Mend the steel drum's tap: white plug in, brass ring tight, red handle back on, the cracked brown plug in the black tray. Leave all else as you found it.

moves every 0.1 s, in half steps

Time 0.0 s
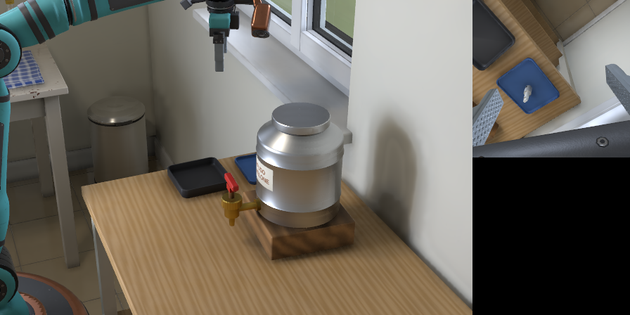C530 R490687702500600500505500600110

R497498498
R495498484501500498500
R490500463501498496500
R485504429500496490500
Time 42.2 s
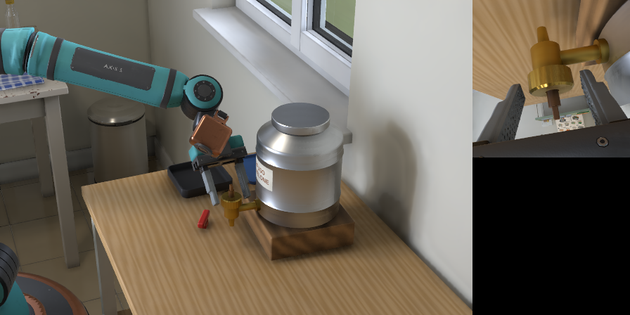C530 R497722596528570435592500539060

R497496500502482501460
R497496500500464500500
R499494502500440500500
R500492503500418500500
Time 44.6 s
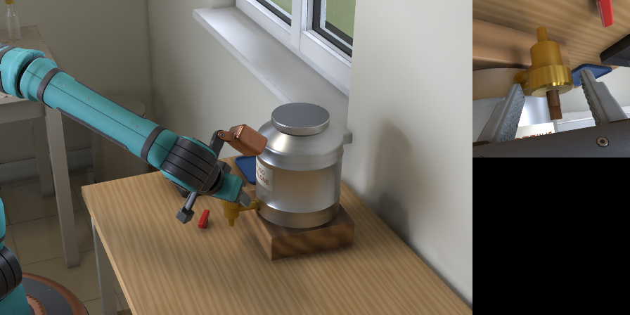C530 R497722599533571563411500546060

R500498500500544500500
R501498498500578500500
R501496498498602499500
R501496496498614499500
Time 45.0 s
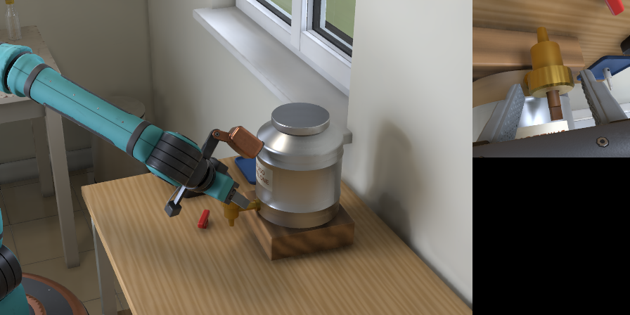C530 R497722599546571553425499566060

R501496496498616499500
R499496494500608497500
R499494494500594497500
R498494496498582496500
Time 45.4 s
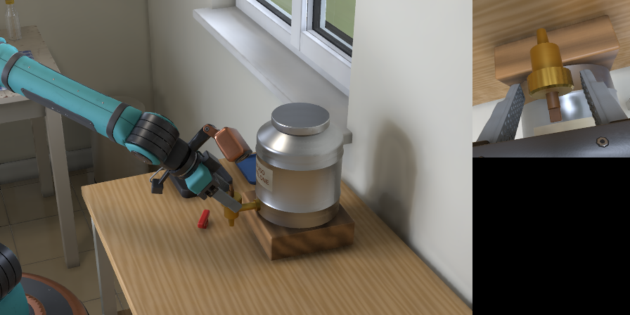C530 R498722598568572514481499598060

R498494496497572498500
R498494499497564498500
R498494499498560499500
R498494499500556497500
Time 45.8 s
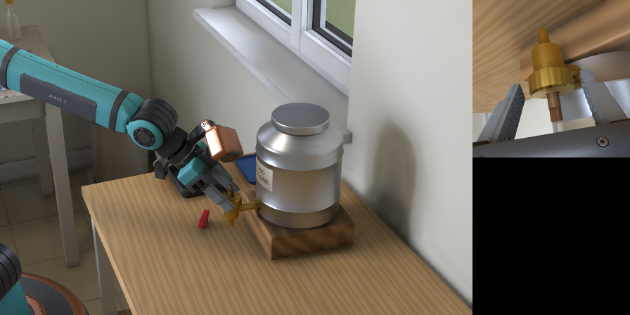C530 R497722598569572487518500598060

R498494499500556497500
R498496496498560499500
R498496496498566499500
R496496495498574499500
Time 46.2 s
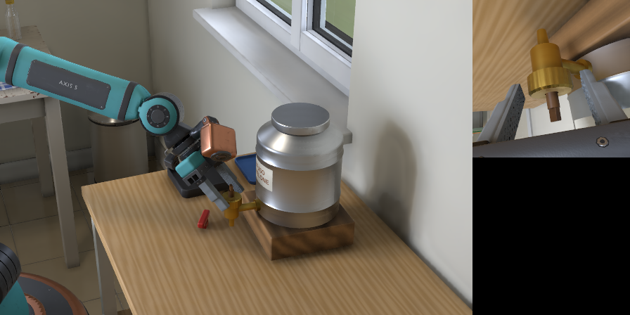C530 R497722597561572467548500588060

R496494495498584499500
R496494495498590499500
R495494496498588499500
R494494498498574499500
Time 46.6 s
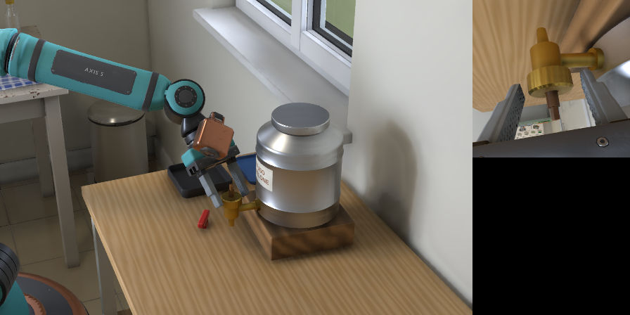C530 R497722597544572446578500563060

R494496498498550499500
hold
hold
R497498500
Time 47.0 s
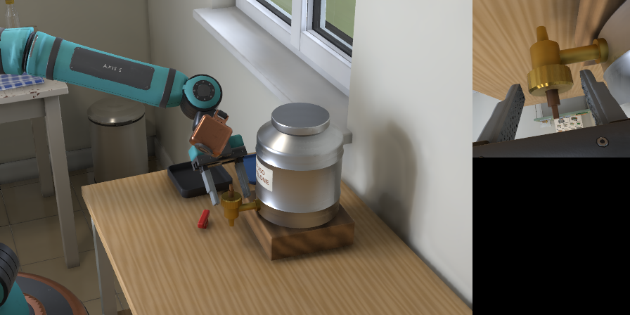C530 R497722596528571435592500540060

hold
hold
R497498500500498500460
R497498500500496500460
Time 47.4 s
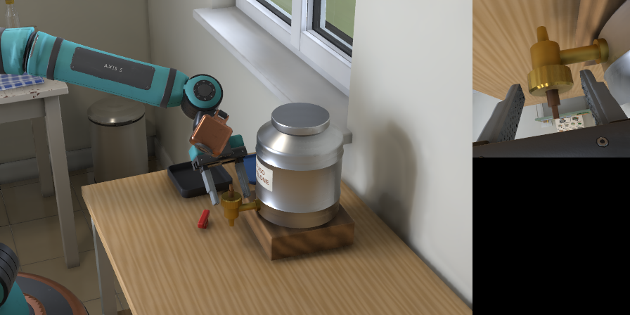C530 R497722596528571435592500540050

R497498500500482500460
R496496499500464500460
R497494500500438500490
R499492502500420500490
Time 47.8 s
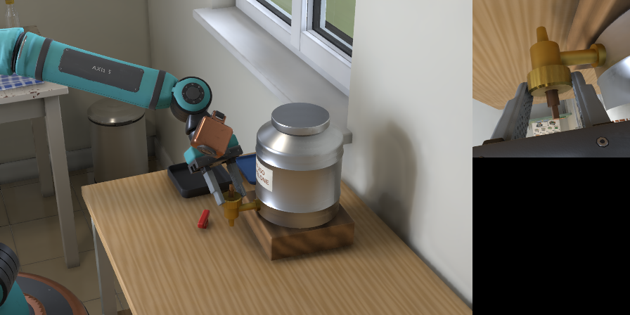C530 R497722597541571443581500558042

R500492500500414500490
R500492500500416500500
R500492500500424500500
R500494500498432499500
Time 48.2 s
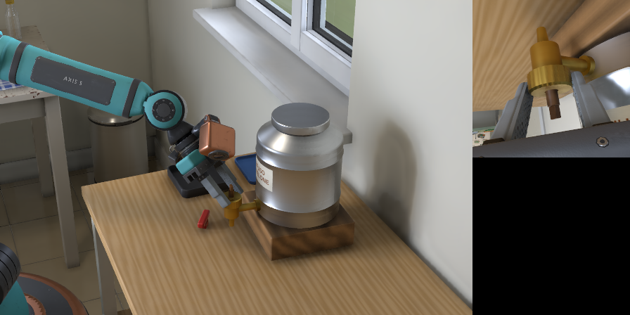C530 R497722597561572467548500588042

R502494501498438499500
R502494501498440499500
R502494501498440499500
R503494502500438497500
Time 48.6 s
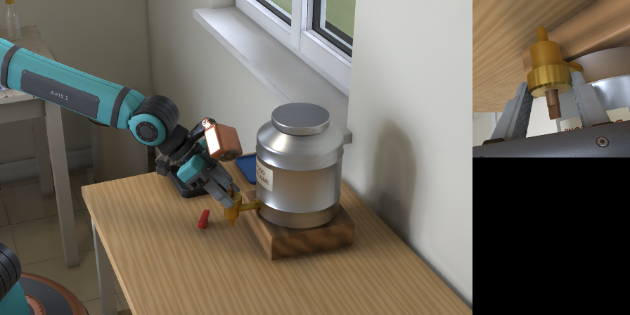C530 R498721598569572489516500599042

R503492502500436497500
R503492502500428497500
R503492502500422497500
R503492502501408498500
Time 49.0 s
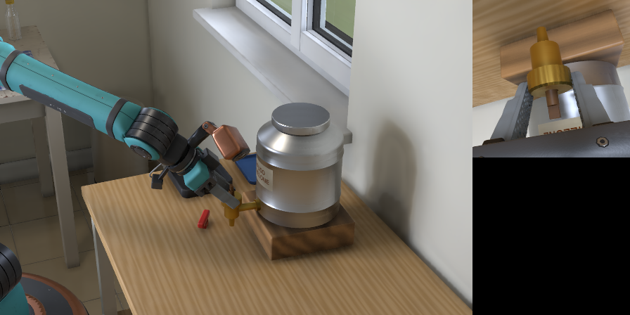C530 R498721599568572515478500598042

R500492500501398498500
R499494502502388497500
R496498505502386497500
R495498506502400497500
